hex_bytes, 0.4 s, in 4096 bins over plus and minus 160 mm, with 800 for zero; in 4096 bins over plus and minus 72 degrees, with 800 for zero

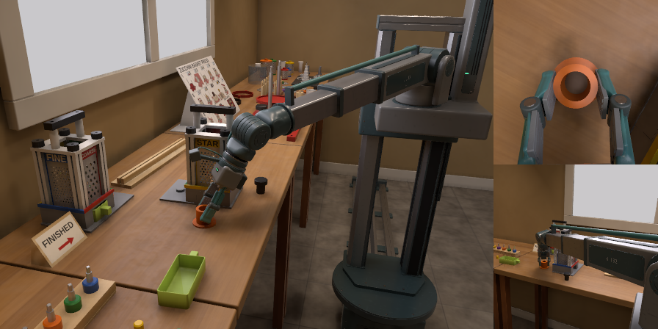R -94 477 881, -48 87 -13, -27 0 96, 39. Base. Camera 508, 1 37 93, 100 -2 0

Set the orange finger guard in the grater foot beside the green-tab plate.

8847D77848057FE7E3B06800800800
